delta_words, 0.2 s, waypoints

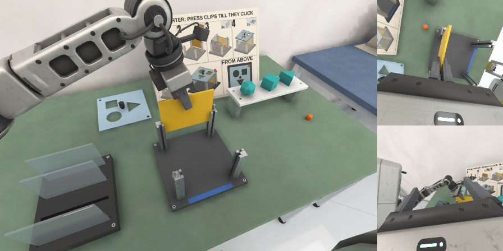R 185 -62 144, -81 7 59, 58 25 77, 110. L -6 290 337, 28 96 10, 35 -1 -94, 4. Base. Head -14 48. Camera 461, 0 74 67, 100 0 0

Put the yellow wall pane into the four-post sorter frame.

R right 0 L down 33 tipaway 0 close 4 B500500500
